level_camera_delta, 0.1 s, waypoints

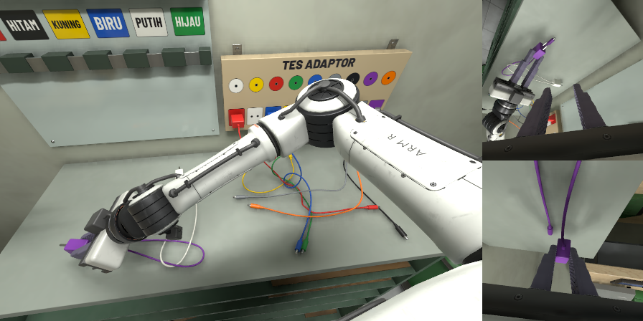R -331 432 196, -78 62 6, -5 4 -100, 23. L -439 243 172, 39 73 56, -80 -3 60, 40. Base. Head -22 43. Camera 501, 0 68 73, 100 0 0

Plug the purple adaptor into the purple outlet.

R620440560557523516477 L570540570506546547500 B500500500 E504500
